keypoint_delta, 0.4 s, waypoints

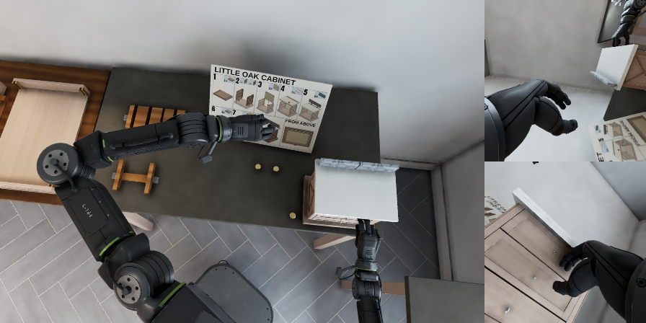R 391 1060 162, 8 50 86, 5 -86 50, 27, tips 13 19 105, 20 59 105, 5 59 105, -8 34 55, -18 33 50. L 57 774 366, 47 71 53, -88 35 31, 28, tips 13 -19 104, 20 -59 105, 5 -60 106, -8 -34 55, -18 -33 50. Base. Camera 2087, 1 94 33, 100 -1 0

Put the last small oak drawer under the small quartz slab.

R498500477500504498500497502t500500500i500502500m500502500r500500499l500500500 L500501501t500501500m500499500r500499500l501500499 B500500500
